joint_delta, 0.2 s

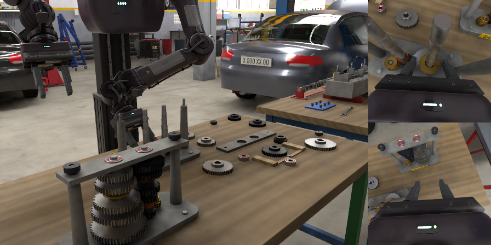R joints 79 94 -94 129 -47 -26 -65, 456 -353 282, 57 0 -82, 0 -100 0, 50. L joints 38 -2 -101 76 -5 -93 -57, 384 -93 67, 63 25 -73, 37 -93 0, 68. Torso joints 859. Base. Camera 1292 -513 439, -82 50 -29, 53 85 -1

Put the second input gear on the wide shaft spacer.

R500500500501500500501500 L504514525562488452487500 B500500500
